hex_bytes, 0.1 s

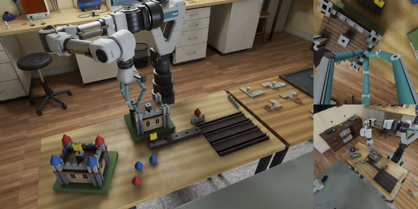R -122 582 741, 3 100 5, -92 5 -38, 3, tips 0 -12 199, 4 4 199, -5 4 198. Base. Camera 720, -2 61 79, 100 4 0

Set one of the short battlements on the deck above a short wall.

7FC80481780780C80CFFF800800800800800800800800800800800800
